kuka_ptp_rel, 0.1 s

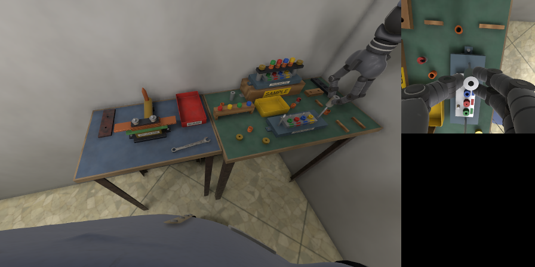R joints 128 49 -126 106 -78 21 -66, 737 -381 153, 1 0 -100, -88 -47 0, 12, tips 0 -17 177, 15 16 178, -15 18 178. Torso joints 547. Base. Camera 127 13 554, 57 16 -80, 27 -96 -1

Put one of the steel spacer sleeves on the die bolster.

PTP_REL {A1 -0.39, A2 -0.86, A3 -0.19, A4 -0.52, A5 -0.51, A6 0.25, A7 0.46}
GRIP(0.0)
